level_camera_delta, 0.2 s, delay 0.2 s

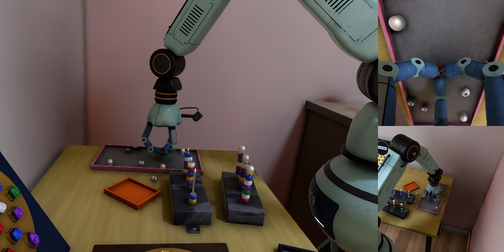R -47 308 726, 1 100 0, -43 0 -90, 10, tips 0 -13 132, 11 6 132, -11 6 133. Base. Camera 1150, 3 29 96, 100 -9 0

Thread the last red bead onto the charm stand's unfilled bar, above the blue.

R520438439500499500497t500501499i499499499m501500499 B500500500
